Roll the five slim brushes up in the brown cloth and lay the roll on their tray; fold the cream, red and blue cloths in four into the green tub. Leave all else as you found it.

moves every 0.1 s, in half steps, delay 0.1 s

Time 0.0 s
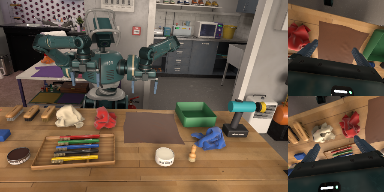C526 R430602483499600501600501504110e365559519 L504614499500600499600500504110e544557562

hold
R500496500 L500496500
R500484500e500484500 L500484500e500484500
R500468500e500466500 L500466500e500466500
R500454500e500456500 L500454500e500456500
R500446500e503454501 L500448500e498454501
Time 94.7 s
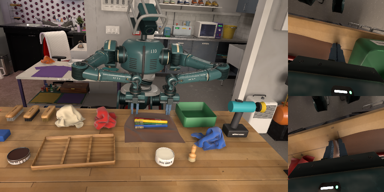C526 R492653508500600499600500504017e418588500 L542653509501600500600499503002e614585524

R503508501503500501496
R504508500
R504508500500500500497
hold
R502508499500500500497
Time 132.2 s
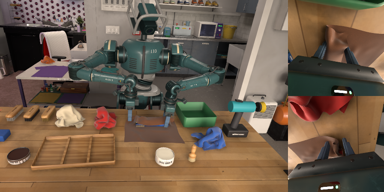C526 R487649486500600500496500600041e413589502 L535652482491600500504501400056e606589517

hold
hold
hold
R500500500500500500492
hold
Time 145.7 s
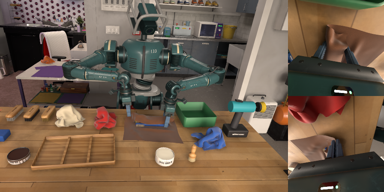C526 R486646489516599493496507600002e403590507 L535652482491600500503501400056e606589517

R496494506495500489500
R494494507496500491500
R495494504497500493500
R495496504497498493500
R496496502498498495500
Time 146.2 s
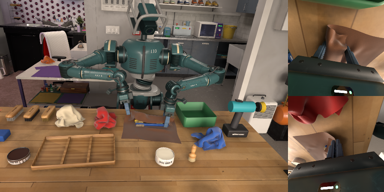C526 R485644490525596489497512599002e397591511 L535652482491600501503501400057e606589517

R496498502
hold
R498500501500500500500
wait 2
R497502499501500502500
R499504498502502505500
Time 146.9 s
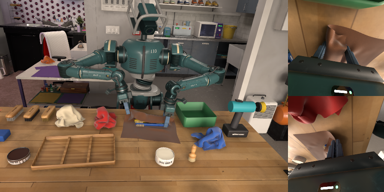C526 R484644491528595488497513599002e395591513 L535652482491600501503501400057e606589517

R499506498504502509500
R501508497505500511500
R501510497506500513500
R501510497506502513500
R501508497504502514500
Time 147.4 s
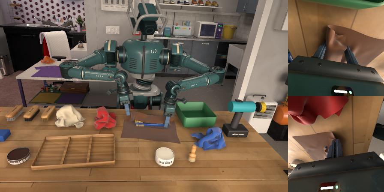C526 R485646490520598491496510599002e400591510 L535652482491600501503501400057e606589517

R502508499505500511500
R502506499504500509500
R502506499502500505513
hold
hold
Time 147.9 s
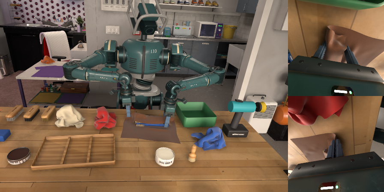C526 R485647490511599495497506600002e405591506 L535652482491600500503501400056e606589517

hold
R499500498500500500515
hold
R500500500
hold
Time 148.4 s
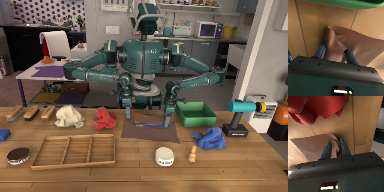C526 R485648490511599495497505600030e405591506 L535652482491600500504501400056e606589517

hold
R501496502499500503500
R503490501497500503500
R503480503493502505500e508478492
R504472505490502507503
R507468506491500508500
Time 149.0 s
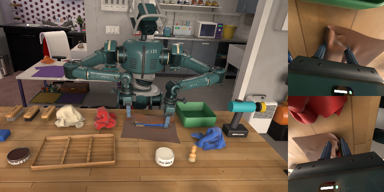C526 R485645490509599492497508600030e406588505 L535652482491600500504501400056e606589517

R507466506491500508503
R505470507491502508500
R504476505492502506500
R503486503495500504500
hold
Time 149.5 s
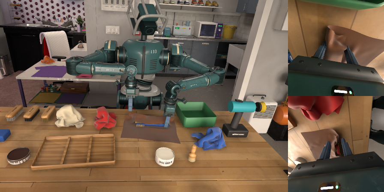C526 R487637492501599483497517599034e411583503 L535652482491600500504501400056e606590517

R500500500
hold
L500500500500500500508
hold
hold
hold
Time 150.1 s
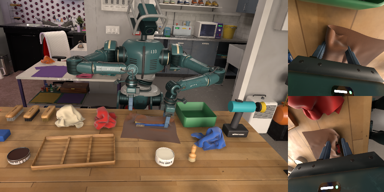C526 R487637492500598483497517598034e411582502 L535652482491600500503501400064e606590517

L500500500500500500508
hold
hold
L500492500
L501480502
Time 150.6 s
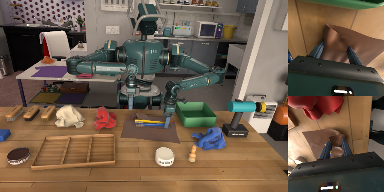C526 R487637492500598483497517598034e411582502 L535652482491600500503501400072e606590517

L503464501
L503454503
L504454505
L504462505499500498497
L511474504
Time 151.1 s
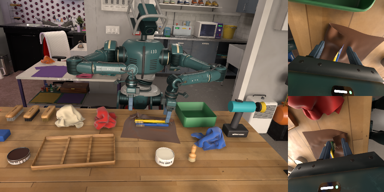C526 R487637492500598483497517598034e411582502 L536642483491600500503501400072e607586518

L517488508498500496497
L525494511499500494500
L532496512500500491497
L532496512500500491500e511486510
L527498512500500491497
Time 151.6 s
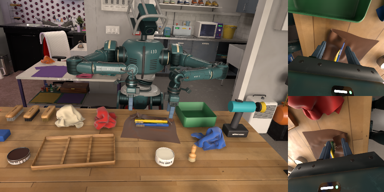C526 R487637492500598483497517598034e411582502 L541638485496600500504500400063e610583520

L517500508
L505500502501500497497
hold
hold
hold
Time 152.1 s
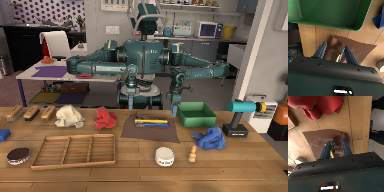C526 R487637492500598483497517598034e411582502 L545638487500600500504500400057e612582522

hold
hold
hold
hold
hold
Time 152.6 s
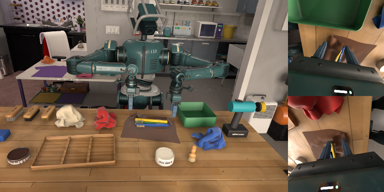C526 R487637492500598483497517598034e411582502 L545638487500600500504500400057e612582521

hold
hold
hold
hold
hold
hold
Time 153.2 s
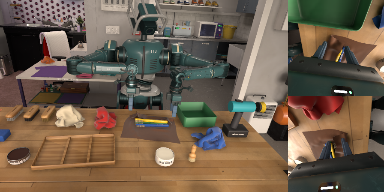C526 R487637492500598483497517598034e411582502 L545638487500600500504500400057e612582521

hold
hold
hold
hold
hold
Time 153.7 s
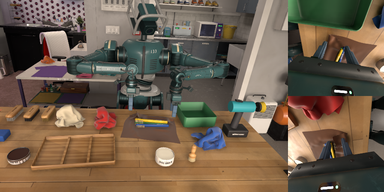C526 R487637492500598483497517598034e411582502 L545638487500600500504500400057e612582521

hold
hold
hold
hold
hold
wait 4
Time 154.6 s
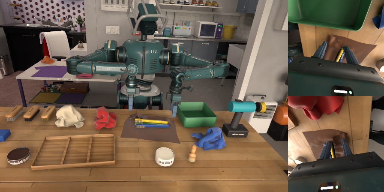C526 R487637492500598483497517598034e411582502 L545638487500600500504500400057e612582521

hold
hold
hold
hold
hold
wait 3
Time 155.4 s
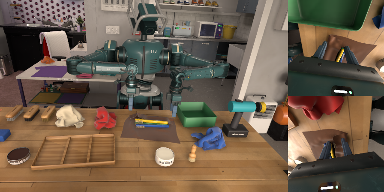C526 R487637492500598483497517598034e411582502 L545638487500600500504500400057e612582521

hold
hold
hold
hold
hold
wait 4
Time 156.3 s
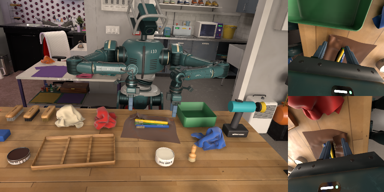C526 R487637492500598483497517598034e411582502 L545638487500600500504500400057e612582521

hold
hold
hold
hold
hold
hold
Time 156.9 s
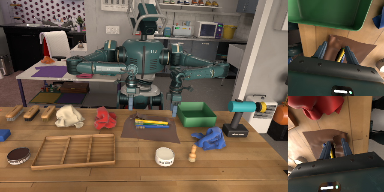C526 R487637492500598483497517598034e411582502 L545638487500600500504500400057e612582521

hold
hold
hold
hold
hold
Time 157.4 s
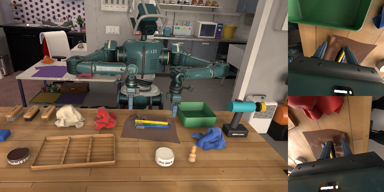C526 R487637492500598483497517598034e411582502 L545638487500600500504500400057e612582521

hold
hold
hold
hold
hold
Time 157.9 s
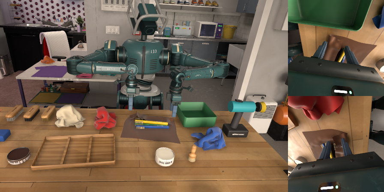C526 R487637492500598483497517598034e411582502 L545638487500600500504500400057e612582521

hold
hold
hold
hold
hold
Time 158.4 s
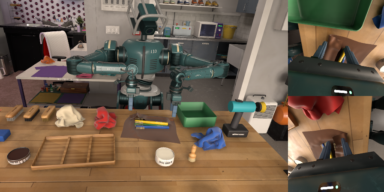C526 R487637492500598483497517598034e411582502 L545638487500600500504500400057e612582521

hold
hold
hold
hold
hold
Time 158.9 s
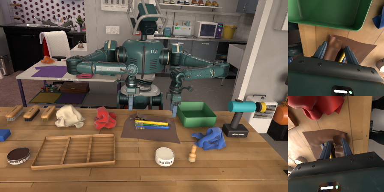C526 R487637492500598483497517598034e411582502 L545638487500600500504500400057e612582521

hold
hold
hold
hold
hold
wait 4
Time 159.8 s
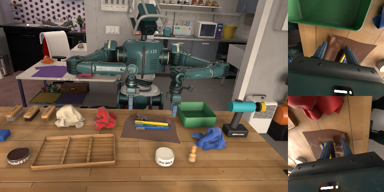C526 R487637492500598483497517598034e411582502 L545638487500600500504500400057e612582521

R502502490504500500493 L500502489500500500497
R502504479509500500486 L499504478
R502508471513500499500 L496506471501500502497
R503508468513500499493 L496508467500500500497
R505508467513500501500 L496508465500500500497
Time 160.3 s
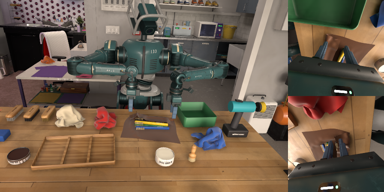C526 R487638488500599489497511599020e412583502 L545639483500600500504500400053e610582520

R504510470513500501495 L494510467498502501497
R503512477511500500500 L497512473498500501497
R502514484506500499500 L496514482500500500497
R503520492 L498518490500500500497
R501528497 L498526496500500500497
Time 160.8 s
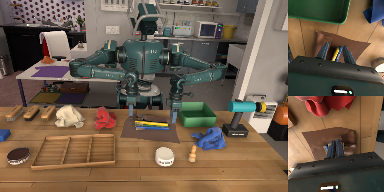C526 R488641481500600499497501600006e415585501 L544642475500600500503500400045e606584517

R500534500500500500500 L500534500500500500497
R497534499 L500536500500500500497
R500530500 L500530500500500500497
R500522500 L498522501498500501497
R499510503 L500512504498500501497
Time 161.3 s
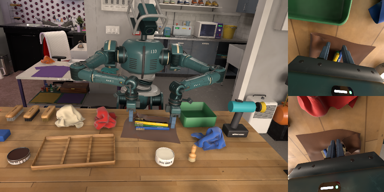C526 R489649480500600500497500600006e416590501 L544650474500600501503501400038e605588516

R499502507 L500502509500500500497
R499500513 L500500515500500500497
R499500518 L501500522500500500497e510490507
R498500525 L499500529500500500497e513492510
R499500527 L498498531500500500497
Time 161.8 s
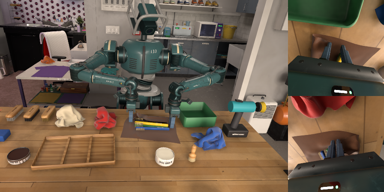C526 R488650483500600499497501600006e415590501 L543652478500600500503500400030e607588518

R498500531 L498500536500500500497
R498500531 L501500537500500500497
R497500532 L500500539502500499497
R497500532e496494502 L499500538502500499497
R498500531 L500500535500500500497
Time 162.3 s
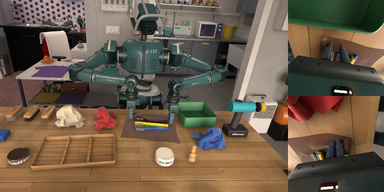C526 R488650491500600499497501600006e413591502 L543652487500600500503500400023e610588521

R499500529 L501500532500500500497
R499502529 L500500530500500500497
R499502527 L500500530500500500497
R500500526 L498500531502500499497
R499500529 L498500531502500499497
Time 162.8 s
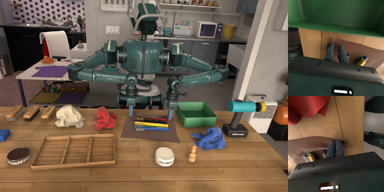C526 R487651499500600499497501600006e412591503 L543651496500600499503499400015e613588523

R499502529 L500500530500500500497
R499502529 L500500530500500500497
R499500529 L499500529
R499500527 L499500529501500502497
R499502522 L500500526
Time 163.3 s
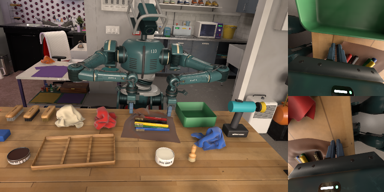C526 R487651507501600499497501600006e412592503 L543651505500600500503500400008e615589525

R500502520 L501498522500500500508
R500502515 L501500517
R500498511 L499498513
R501490506 L496488511
R502478504 L492476508e495486493
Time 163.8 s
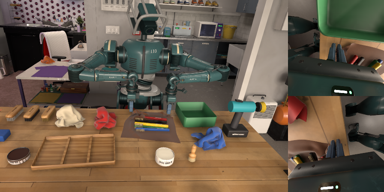C526 R487651512500600500497500600006e412592503 L543651510500600500503500400006e616589527

R504464505 L488464507e491478489
R506456504 L486456504e490476487
R505460502 L486458504
R504466500 L488468503
R503480501 L494482501
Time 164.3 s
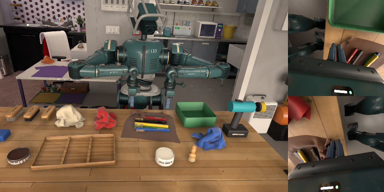C526 R488643513500600500497500600006e413587502 L540643512500600500503500400006e614584524

R502494499 L498494501
hold
hold
hold
hold
hold
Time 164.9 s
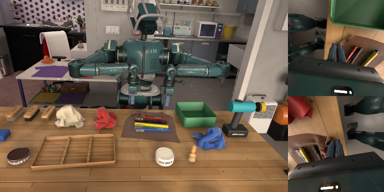C526 R488639513500600500497500600006e414586502 L539639512500600500503500400006e614583524

hold
hold
hold
hold
hold
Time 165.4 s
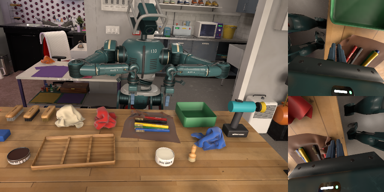C526 R488639513500600500497500600006e414586502 L539639512500600500503500400006e614583524

hold
hold
hold
hold
hold
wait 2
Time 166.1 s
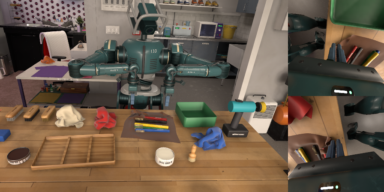C526 R488639513500600500497500600006e414586502 L539639512500600500503500400006e614583524

hold
hold
hold
hold
hold
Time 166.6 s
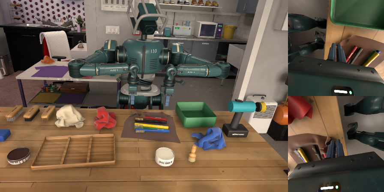C526 R488639513500600500497500600006e414586502 L539639512500600500503500400006e614583524

hold
hold
hold
R499500487 L494500485500504500504
R496500476501500497500 L489502470500506500507
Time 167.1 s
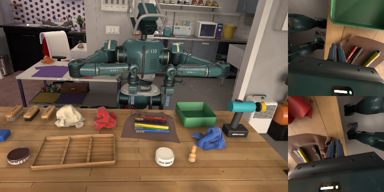C526 R488639513500600500497500600006e414586502 L539639512500600500503500400006e614583524

R493502464 L484504459500508500500
R493502459500500496504 L480504454500512500511
R494502457500500496504 L479502452500512500500
R494502457500500496500 L479504452500510500515
R497502462499500498497 L482506458500508500500
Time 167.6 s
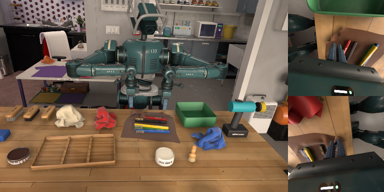C526 R487640503503600500497500600009e410587503 L535640502500600500494500400007e608584518

R497504469499500498500 L485508465500506500500
R500512474 L487512475
R499522478 L487520481
R500530485 L490526487
R500534491e500506500 L493528490
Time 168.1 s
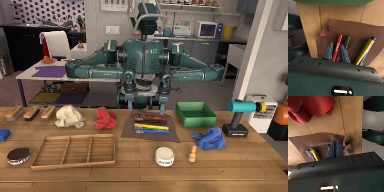C526 R486642495505600500497500600003e409588504 L530643493500600501490501401021e602585514

R500532496e502508499 L498528495e495506498
R501528497 L500526500
R500524500 L500520500
R500520500 L500518500
hold
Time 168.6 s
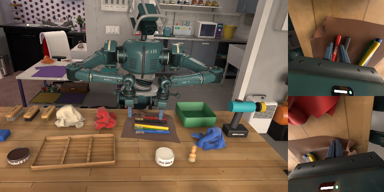C526 R486651494505600500497500600003e409592504 L530650491500600501490501401021e601588513

hold
R500500500 L500500500
hold
hold
hold
